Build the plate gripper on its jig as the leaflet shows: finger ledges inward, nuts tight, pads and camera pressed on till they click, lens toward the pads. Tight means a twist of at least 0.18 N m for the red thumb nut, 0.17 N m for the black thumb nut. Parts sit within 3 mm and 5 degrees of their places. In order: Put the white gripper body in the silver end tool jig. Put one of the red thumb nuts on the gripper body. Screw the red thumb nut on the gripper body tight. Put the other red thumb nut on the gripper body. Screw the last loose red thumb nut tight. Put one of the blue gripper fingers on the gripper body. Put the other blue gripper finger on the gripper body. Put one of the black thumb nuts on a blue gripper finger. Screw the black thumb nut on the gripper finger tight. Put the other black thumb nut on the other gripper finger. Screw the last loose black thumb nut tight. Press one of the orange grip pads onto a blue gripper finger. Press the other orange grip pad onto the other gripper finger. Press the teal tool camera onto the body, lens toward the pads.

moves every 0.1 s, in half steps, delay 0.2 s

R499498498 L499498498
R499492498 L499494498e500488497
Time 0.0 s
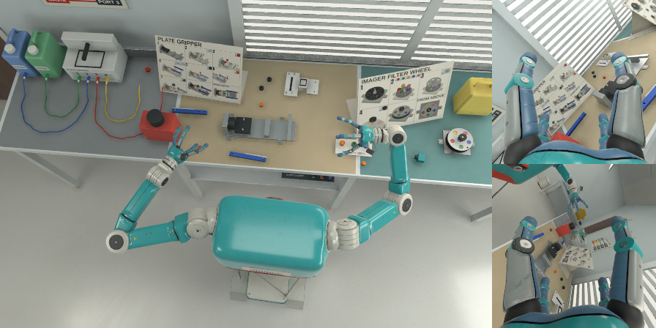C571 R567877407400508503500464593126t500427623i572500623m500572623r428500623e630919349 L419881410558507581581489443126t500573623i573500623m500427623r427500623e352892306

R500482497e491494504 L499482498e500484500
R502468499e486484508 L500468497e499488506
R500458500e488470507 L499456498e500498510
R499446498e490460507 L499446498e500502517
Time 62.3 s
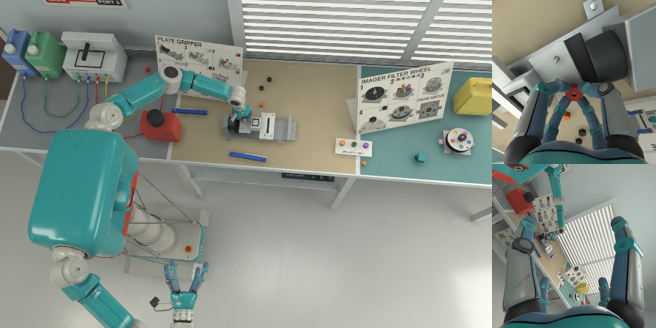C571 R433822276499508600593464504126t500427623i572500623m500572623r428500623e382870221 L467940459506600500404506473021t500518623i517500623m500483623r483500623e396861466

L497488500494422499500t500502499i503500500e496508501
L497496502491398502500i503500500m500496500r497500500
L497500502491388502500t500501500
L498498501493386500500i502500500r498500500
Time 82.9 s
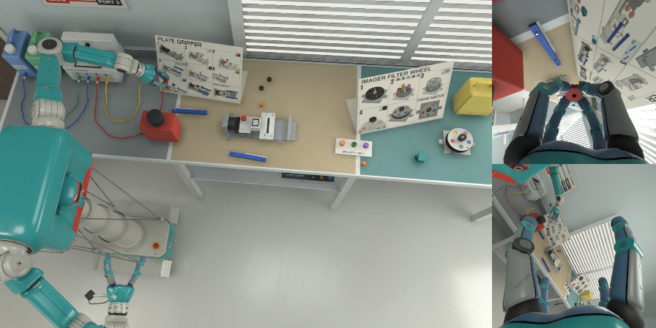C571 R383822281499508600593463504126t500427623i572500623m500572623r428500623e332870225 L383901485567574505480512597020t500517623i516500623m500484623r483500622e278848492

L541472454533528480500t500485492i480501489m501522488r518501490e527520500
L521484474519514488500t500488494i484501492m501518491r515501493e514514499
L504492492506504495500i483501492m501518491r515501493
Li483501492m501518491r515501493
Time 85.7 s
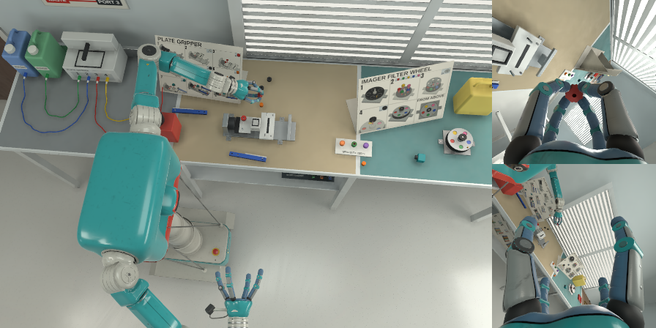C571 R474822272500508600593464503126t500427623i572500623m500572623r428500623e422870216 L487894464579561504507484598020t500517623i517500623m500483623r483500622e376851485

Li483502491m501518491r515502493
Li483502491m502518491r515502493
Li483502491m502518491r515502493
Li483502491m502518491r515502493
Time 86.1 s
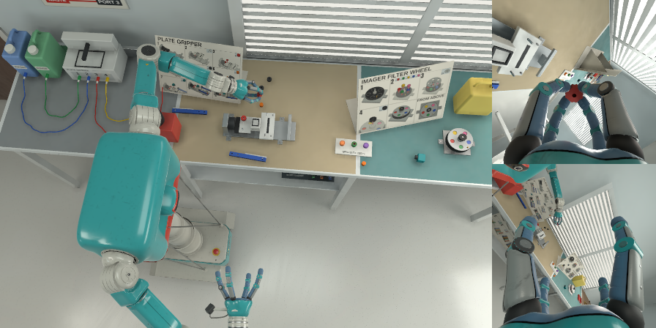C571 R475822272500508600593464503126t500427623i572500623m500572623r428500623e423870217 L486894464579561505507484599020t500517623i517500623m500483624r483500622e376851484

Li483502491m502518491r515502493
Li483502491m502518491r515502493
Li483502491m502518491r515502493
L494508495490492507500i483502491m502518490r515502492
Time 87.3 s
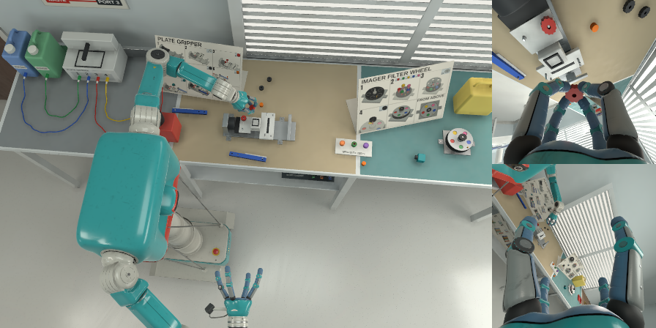C571 R474822272500508600593463503126t500427623i572500623m500572623r428500623e423870217 L475916455542590503467513594020t500517623i517500623m500484623r483500622e389860482

L466562471494482545500i477502486m502525486r521502488
L473550478497486535500t500485492i480502488m502521488r518502490
L485538486500492523500t500488494i483502491m502518491r514502493
L491526494500496513500i483502491m502518491r515502493
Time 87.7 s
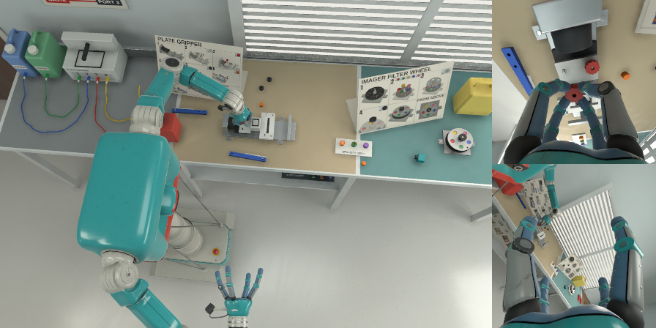C571 R474822272500508600593463503126t500427623i572500623m500572623r428500623e423870217 L467931447508600500450503586020t500517623i516500623m500484624r483500622e399869477

Li483502491m502518491r515502493
L497500500i483502491m502518491r515502493
Li483502491m502518490r515502492
Li483502491m502518490r515502492
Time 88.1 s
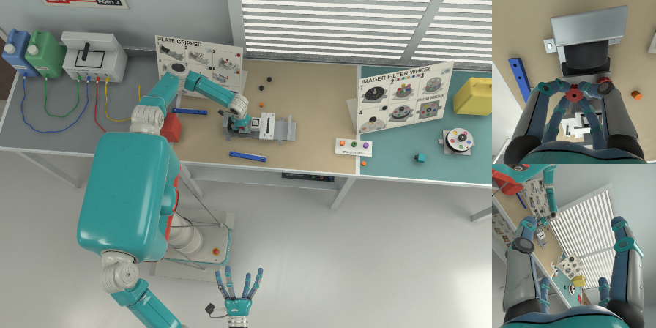C571 R474822272500508600593464503126t500427623i572500623m500572623r428500623e423870217 L465936446499600500447499585020t500517623i517500623m500484624r483500622e401871476

Li483502491m502518490r515502492
Li483502491m502518491r515502493
Li483502491m502518491r515502493
Li483502491m502518491r515502493
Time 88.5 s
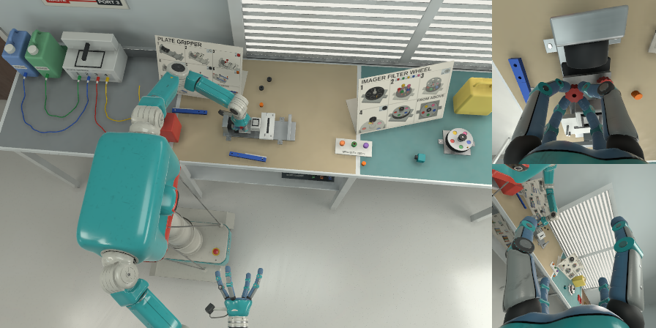C571 R474822272500508600593464503126t500427623i572500623m500572623r428500623e423870217 L465936446499600500447499585020t500517623i517500623m500484624r483500622e401871476

L499498498i483502491m502518490r515502492
L500500497i483502491m502518490r515502492
L502502496i483502491m502518490r515502492
L502502496i483502492m502518491r515502493
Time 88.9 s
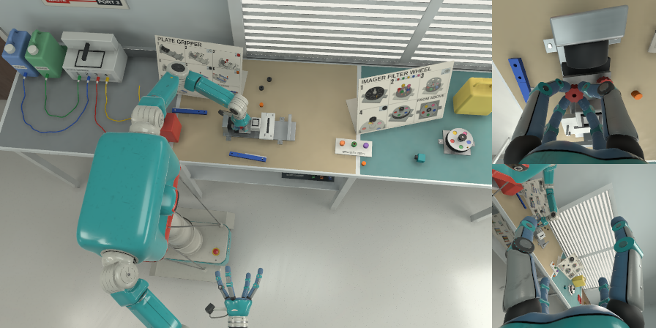C571 R474822272500508600593463503126t500427623i572500623m500572623r428500623e423870217 L465936446499600500447499585020t500517623i517500623m500484624r483500622e401871476

L500502497t500487494i483502491m502518491r515502493
L500502500i483502491m502518491r515502493
L498502501i483502491m502518491r515502493
L498502501i483502491m502518491r515502493
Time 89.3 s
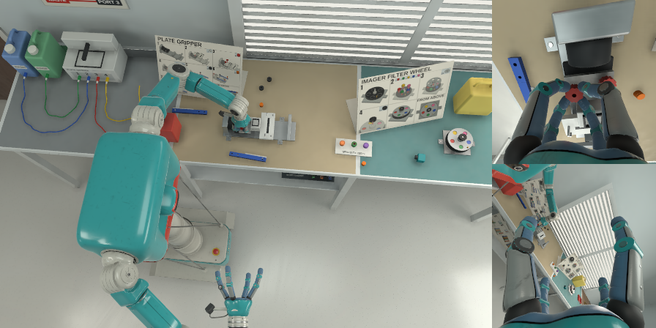C571 R474822272500508600593464503126t500427623i572500623m500572623r428500623e423870217 L466937445499600500447499585020t500517623i517500623m500483624r483500622e401872475

L497504500i483502491m502518491r515502493
L497506500i483502491m502518491r515502493
L498508501i483502491m502518491r515502493
L500508500i483502491m502518491r515502493
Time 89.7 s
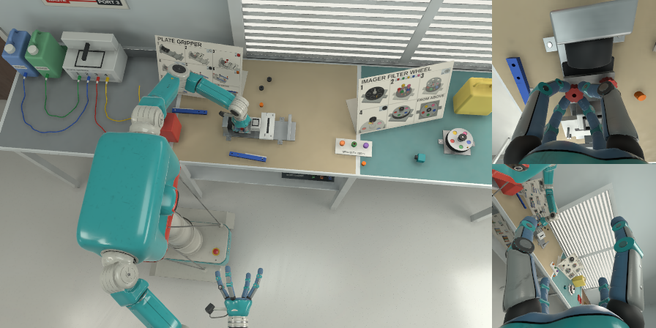C571 R474822272500508600593463503126t500427623i572500623m500572623r428500623e423870217 L466938445500600500447500585020t500517623i517500623m500483624r483500622e401873475

L500504500i483502491m502518491r515502493
L498500501i483502491m502518491r515502492
Lt500486493i482502490m502519490r516502491
Lt500487493i483502491m502518491r515502492
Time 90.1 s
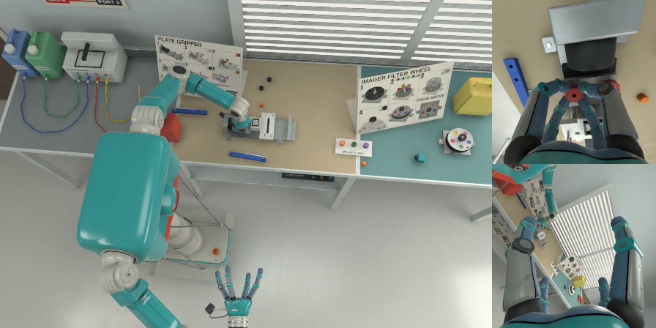C571 R474822272500508600593463503126t500427623i572500623m500572623r428500623e423870217 L466940445499600500447500585020t500517623i517500623m500483624r483500623e401873475

Lt500485492i480502489m502521488r518502490
L497500500500520497500t500483491i478502487m502524486r521502488
L497498500499554496500t500483490i477502486m502525485r522502487
L498498501501584494500i477502486m502525485r522502487
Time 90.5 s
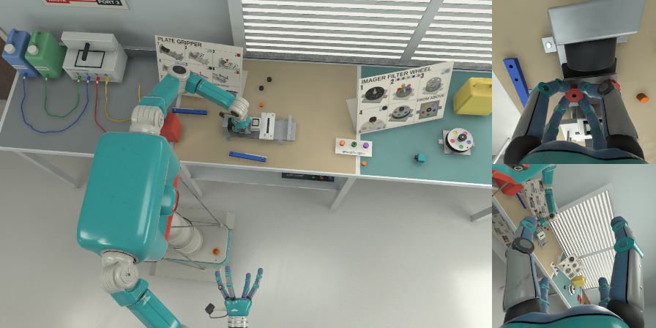C571 R474822272500508600593464503126t500427623i572500623m500572623r428500623e423870217 L466940445500600500452500588020t500517623i516500623m500484623r483500622e401873475

L500498500502602493500i477502487m502525486r522502488
L500498500505610494500i477502487m502525486r522502488
L500498500505612494500t500485492i480502489m502521488r518502490
L500498500506614495500i480502489m502521488r518502490
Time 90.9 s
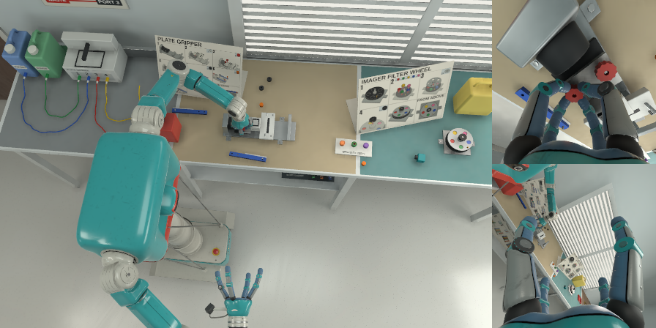C571 R474822272500508600593463503126t500427623i572500623m500572623r428500623e423870217 L465940445505600500521499598020t500517623i516500622m500484623r483500622e402866478

L500498500508616497500i479502489m502522488r520502489
L502498499509614498500i479502489m502522488r520502489
L502498499509612498500t500483491i478503488m502523487r521503488
L502498499509614498500i477503486m502524485r521503487
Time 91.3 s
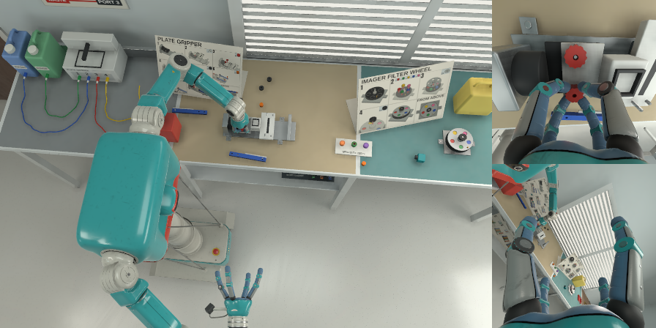C571 R474822272500508600593463503126t500427623i572500623m500572623r428500623e423870217 L465940445506600499587495548020t500517623i516500623m500484623r483500622e405860480

L502498499509614498500t500483490i477503486m502524485r521503487
L502498499507614500500i477503486m502524486r521503487
L502498499507614500500i477503486m502524486r521503488
L502498499509614498500i477503486m502524486r521503488
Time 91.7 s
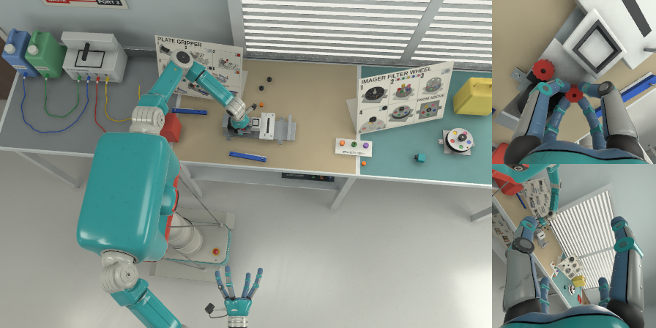C571 R474822272500508600593463503126t500427623i572500623m500572623r428500623e423870217 L465940445506600499594494466020t500517623i517500623m500484623r483500622e408855481

L502498499509614498500i477503486m502524486r521503488
L502498499507614500500i477503486m502524486r521503488
L502498499507612500500i477503486m502524486r521503488
L502498499509612498500i477503486m502524486r521503488
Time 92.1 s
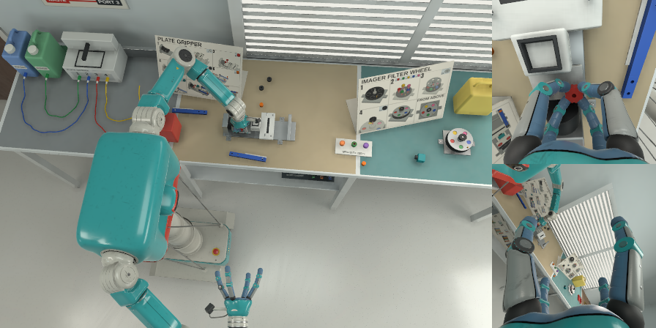C571 R474822272500508600593463503126t500427623i572500623m500572623r428500623e423870217 L465940445506600500536497407020t500517623i516500623m500484623r483500622e410851481

L502498499509614498500i477503486m502524486r521503488
L502498499509616498500i477503486m502524486r521503488
L502498499507616500500i477503486m502524486r521503488
L500498497507614500500i477503486m503524486r521503488
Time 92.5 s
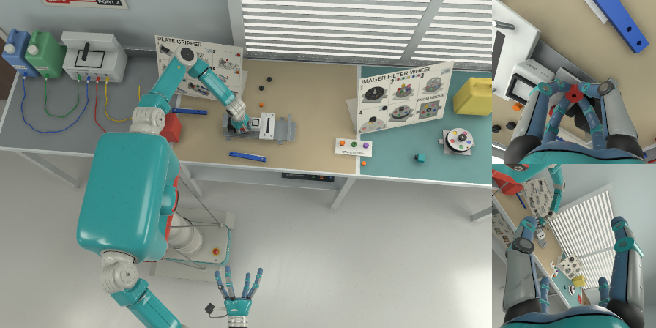C571 R474822272500508600593463503126t500427623i572500623m500572623r428500623e423870217 L465940445507600500454503411020t500517622i516500623m500484623r483500622e412848481

L500498497509612498500i476503486m503524486r521503488
L500498497509614498500i477503486m503524486r521503488
L500498497509614498500i477503486m503524486r521503488
L502498499509608498500i477503486m503525486r521503488
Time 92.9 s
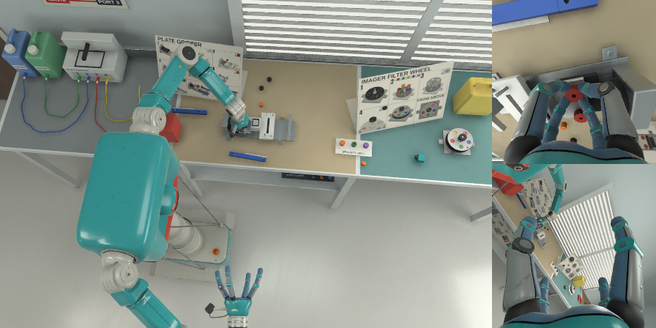C571 R474822272500508600593463503126t500427623i572500623m500572623r428500623e423870217 L465940445507600499403506476020t500517622i516500623m500484623r483500622e414845481

L502498499507592500500i477503486m503525486r521503488
L502498499504564499500i477503486m503524485r521503488
L502498499502528499500i477503486m503524485r521503488
L502498499502506499500i477503486m503524485r521503488
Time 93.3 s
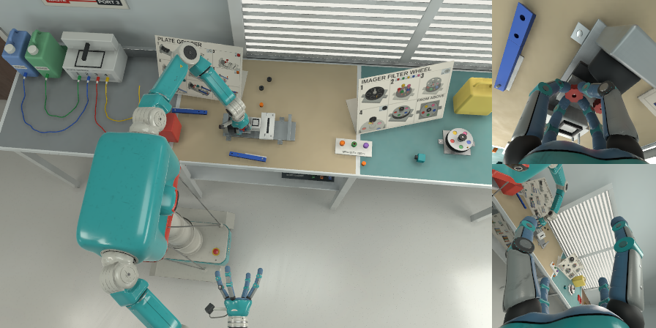C571 R474822272500508600593463503126t500427623i572500623m500572623r428500623e423870217 L465940445507600499409507541020t500517622i516500622m500484624r483500622e416843481

Li477503486m503524485r521503488
Lt501484492i478502488m502523487r520502489
L502494499499496498500t500492497i489501495m501512495r510501496
L502490499499490498500t500501500i500500501m500500501r501500500
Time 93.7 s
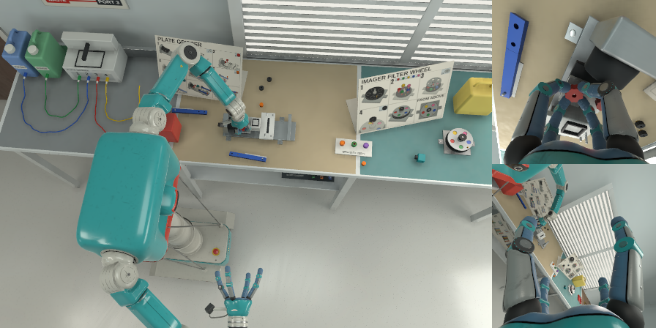C571 R474822272500508600593463503126t500427623i572500623m500572623r428500623e423870217 L465940445507600499410506544020t500517622i516500622m500484624r483500622e416843481

L502486499497476500500t500501500i501500500m500499500r499500500
L502482499497458500500t500502499i502500499m500498499r498500499
L500484500496432501500t500501499i502500499m500497499r498500499
L497492500493406500500t500500499
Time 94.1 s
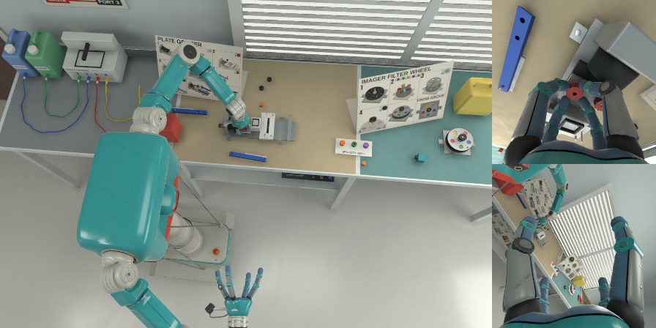C571 R474822272500508600593464503126t500427623i572500623m500572623r428500623e423870217 L466938445507600499404507527025t500521623i519500623m500482624r481500623e415843481

L497498500492392499500i502500500m500496500
L498498501492388499500t500501500i502500500
L498498501491388502500r499500500e497508500
L497498500491390502500t500501501r499500501
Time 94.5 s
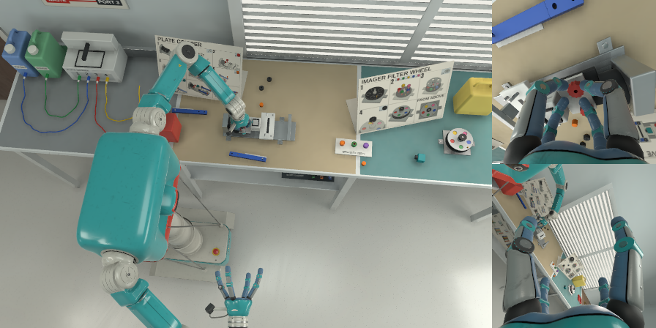C571 R474822272500508600593463503126t500427623i572500623m500572623r428500623e423870217 L466938445507600499412506453029t500521622i521500623m500478624r479500622e413844482

L499498498492388499500r499500501
L498498501492388499500
L498498501490388500500
L498498501490388500500
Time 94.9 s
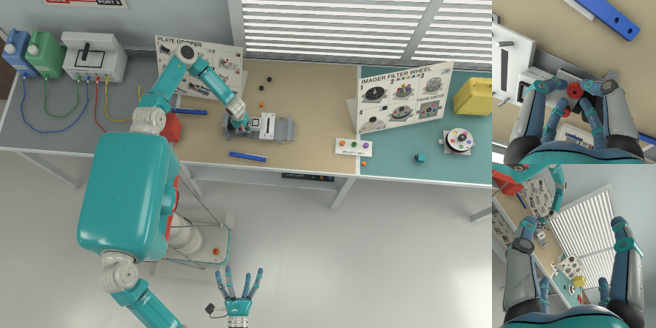C571 R474822272500508600593463503126t500427623i572500623m500572623r428500623e423870217 L466938445507600500475501403031t500522623i522500623m500478624r478500623e412846482

L498498501493386500500
L498498501493388500500
L499498498490388500500
L499496498490388500500
